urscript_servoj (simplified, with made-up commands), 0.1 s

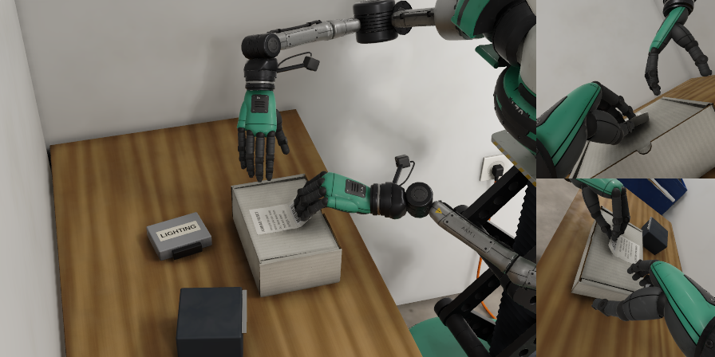R joints 57 55 -44 91 93 -75 -43, 526 -241 126, -2 -3 -100, 38 92 -3, 73, tips 52 23 123, 22 111 120, 4 109 126, -13 103 121, -28 97 106. L joints 24 20 -53 111 -34 -36 67, 506 -89 111, 61 -43 -66, -65 20 -73, 0, tips 15 -41 123, 25 -52 125, 3 -50 125, -12 -47 120, -27 -49 110. Torso joints 254. Base. Camera 968 1063 1133, -25 -75 -61, -94 33 -1
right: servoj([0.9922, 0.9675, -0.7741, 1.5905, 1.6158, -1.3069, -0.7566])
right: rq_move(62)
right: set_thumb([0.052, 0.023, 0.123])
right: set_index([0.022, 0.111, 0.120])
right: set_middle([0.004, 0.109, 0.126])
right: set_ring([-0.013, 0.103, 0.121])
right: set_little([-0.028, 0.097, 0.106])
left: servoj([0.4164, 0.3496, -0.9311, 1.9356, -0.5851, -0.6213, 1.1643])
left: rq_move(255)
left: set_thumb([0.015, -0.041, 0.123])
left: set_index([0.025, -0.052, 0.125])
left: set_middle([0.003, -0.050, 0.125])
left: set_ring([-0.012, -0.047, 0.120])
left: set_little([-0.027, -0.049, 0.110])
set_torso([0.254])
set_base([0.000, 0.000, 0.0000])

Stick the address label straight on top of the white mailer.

right: rq_move(162)
right: set_thumb([0.057, 0.103, 0.076])
right: set_index([0.027, 0.142, 0.098])
right: set_middle([0.005, 0.152, 0.104])
right: set_ring([-0.017, 0.138, 0.105])
right: set_little([-0.038, 0.120, 0.089])
left: servoj([0.4169, 0.3491, -0.9320, 1.9354, -0.5846, -0.6220, 1.1633])
left: set_thumb([0.015, -0.066, 0.112])
left: set_index([0.020, -0.039, 0.118])
left: set_middle([0.005, -0.040, 0.119])
left: set_ring([-0.012, -0.047, 0.119])
left: set_little([-0.028, -0.050, 0.110])
set_base([0.000, 0.000, -0.0001])
